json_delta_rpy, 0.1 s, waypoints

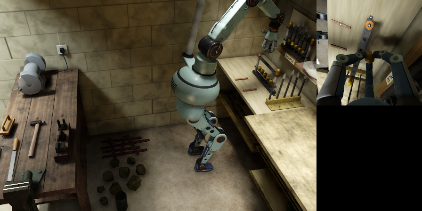R 486 141 938, 1 -1 -100, 99 -17 1, 20, tips 0 -17 146, 16 10 146, -16 10 146. Base. Camera -709 -1612 1963, 16 77 -62, 98 -20 0

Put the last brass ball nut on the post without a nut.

{"arm": {"position": {"x": -19.9, "y": 53.0, "z": -10.4}, "rotation": {"roll": 0.6, "pitch": 0.1, "yaw": 7.6}, "grip": 0.04, "thumb": {"thumb_x": 0.0, "thumb_y": 9.4, "thumb_z": -4.0}, "index": {"index_x": -10.9, "index_y": -6.1, "index_z": -5.6}, "middle": {"middle_x": 11.2, "middle_y": -6.1, "middle_z": -5.6}}, "base": {"forward": 0.5, "left": 0.6, "turn_left": 0.0}}
